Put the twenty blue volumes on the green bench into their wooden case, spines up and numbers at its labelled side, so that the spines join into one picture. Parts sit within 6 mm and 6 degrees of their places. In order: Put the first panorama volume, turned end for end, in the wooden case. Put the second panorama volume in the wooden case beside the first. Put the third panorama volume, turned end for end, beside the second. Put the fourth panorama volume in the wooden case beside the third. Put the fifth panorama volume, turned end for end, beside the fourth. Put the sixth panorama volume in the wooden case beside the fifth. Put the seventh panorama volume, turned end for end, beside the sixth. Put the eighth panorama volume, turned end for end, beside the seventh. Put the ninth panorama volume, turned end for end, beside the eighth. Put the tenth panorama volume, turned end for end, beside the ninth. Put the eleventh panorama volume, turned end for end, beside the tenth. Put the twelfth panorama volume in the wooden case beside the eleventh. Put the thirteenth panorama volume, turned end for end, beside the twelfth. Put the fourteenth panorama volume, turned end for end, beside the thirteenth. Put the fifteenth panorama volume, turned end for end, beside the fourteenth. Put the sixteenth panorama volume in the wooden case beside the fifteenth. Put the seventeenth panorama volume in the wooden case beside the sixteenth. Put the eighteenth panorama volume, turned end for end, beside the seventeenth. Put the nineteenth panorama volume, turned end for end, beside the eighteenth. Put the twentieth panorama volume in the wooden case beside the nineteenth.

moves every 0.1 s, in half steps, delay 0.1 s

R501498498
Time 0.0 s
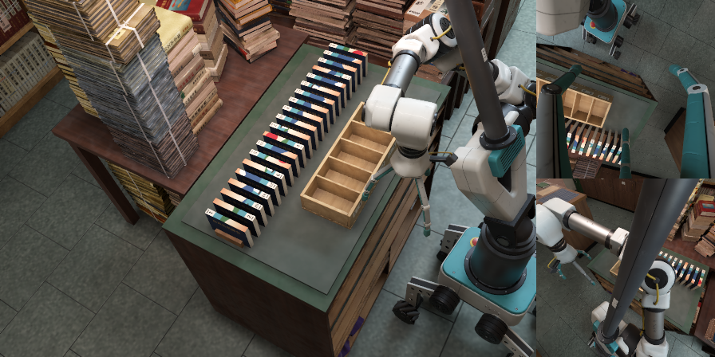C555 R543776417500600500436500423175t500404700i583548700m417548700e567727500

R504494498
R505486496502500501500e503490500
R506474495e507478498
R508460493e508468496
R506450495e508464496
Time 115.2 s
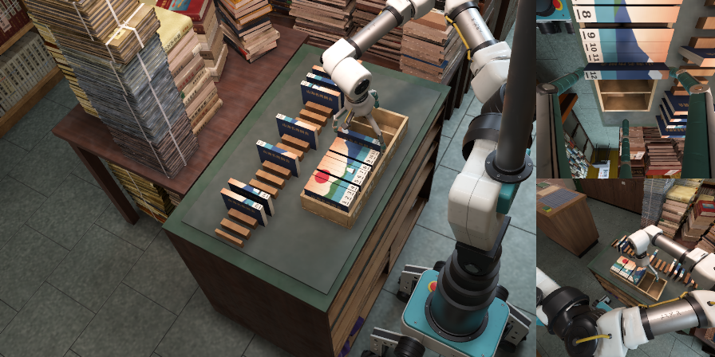C555 R528815508515595526451485586153t500414699i577545700m437537703e582726545

R501524496
R501514496
R501506498
hold
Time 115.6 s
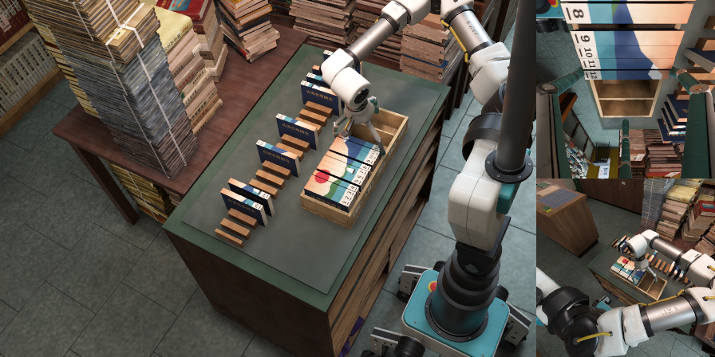C555 R528820507516595527451484586153t500414699i577545700m437537703e581728545

hold
R500502497t500505501i495494502
Rt500499500i500500501
Ri501500500m499501500
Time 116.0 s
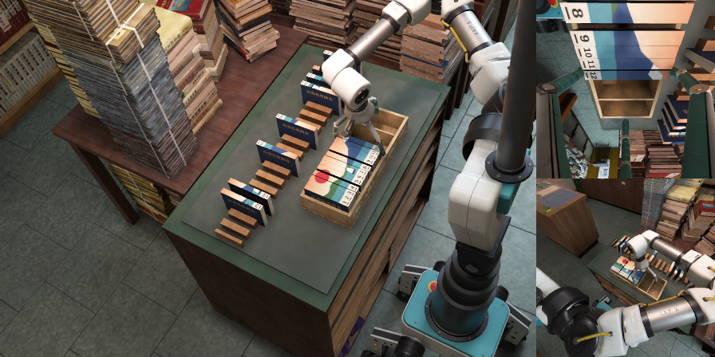C555 R528820507515595527451484586153t500413699i577546700m437537703e581728545

Rt500498500i501500500m498501500
R501492498t500498500i502500500m497502500
R501484498t500498500i503501500m497502500
R499464502t500493500i507504498m487508499
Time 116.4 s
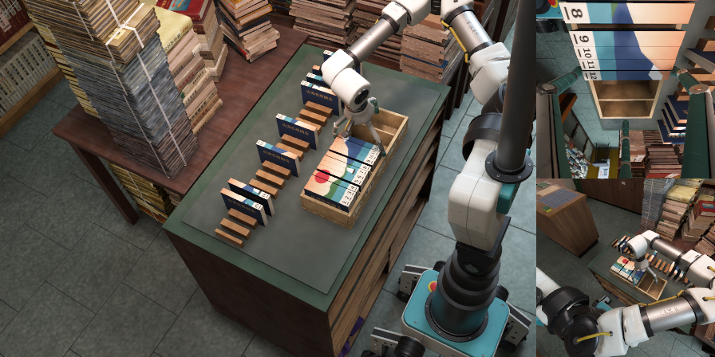C555 R528819508515595527451484586160t500410699i580547700m434538703e581728545

R497452508t500488497i511506494m480511495
R490452530t500484494i514508491m478512491
R482464557t500487493i512506492m483509491
R473480592i506503496m490506493e540496507
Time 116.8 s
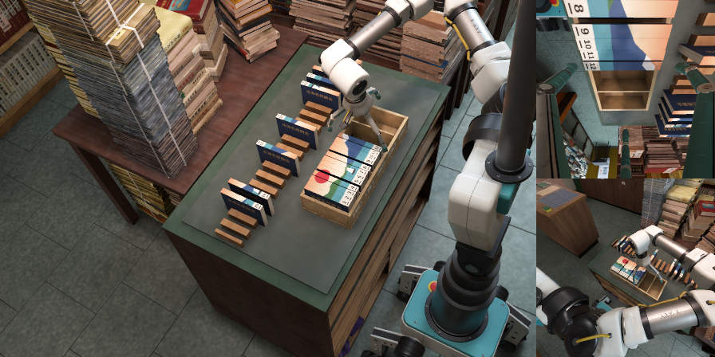C555 R527812512515595527451484586175t500393693i595555691m410552695e585726545

R464492616i501500500
R460496633
R456498640500500500500i499499501
R455498645m499500500
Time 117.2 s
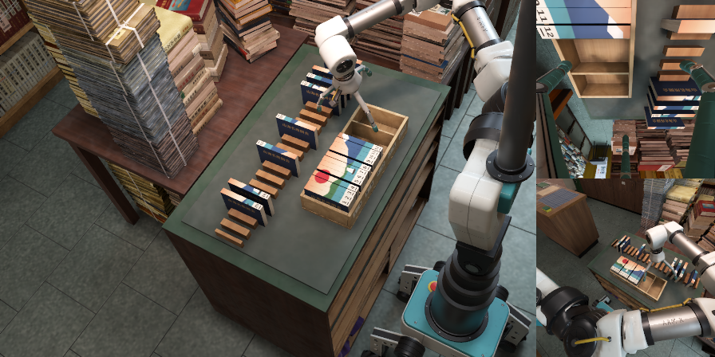C555 R520811535516595526451485586175t500390691i596555691m406555691e591727547

R454498643
R455496642
R455496639500500503500e475504496
R459500627e471510495
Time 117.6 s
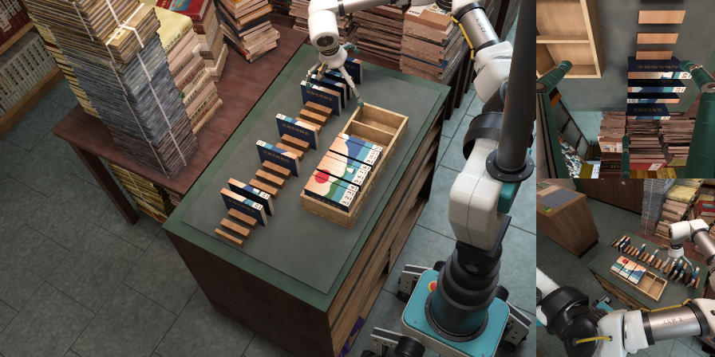C555 R512811561516596525451486586175t500390691i596555691m405555691e589728547

R465506609e466512495
R476514577
R485522549
R493522522
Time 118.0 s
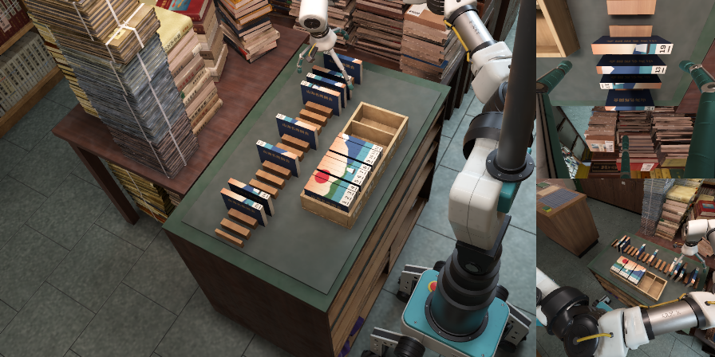C555 R507814577516596524452486586175t500390691i596555691m405555691e583730546

R497516508
hold
hold
hold
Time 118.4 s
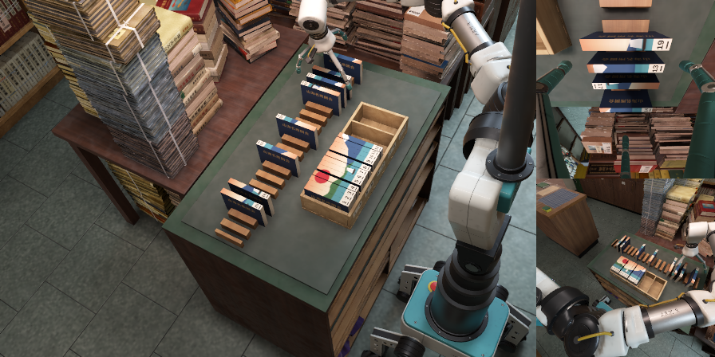C555 R507817579515596525451485586175t500390691i596555691m405555691e583731546

R501508496t500504502i496498502m503498502
R500518497t500510506i491495506m508496506
R501528498t500513508i489494508m511494508
R500528500t500512505i490495506m511494506
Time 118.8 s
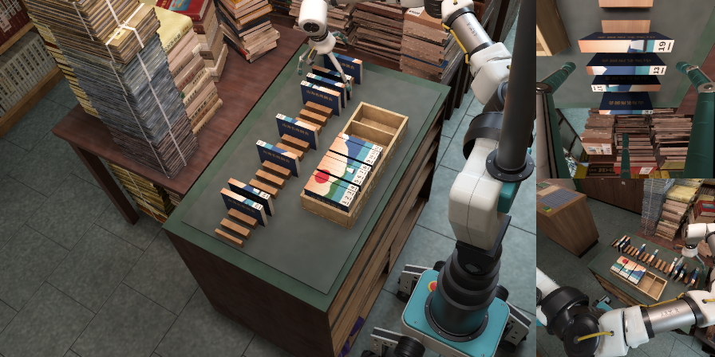C555 R506820579515596525451485586175t500399697i588551697m411551697e582733546

R501518498500498500500t500512502i490494503m512493503
Rt500511501i489494501m510494501
Rt500512500i490494500m510494500
Rt500501500i499499500m501500500
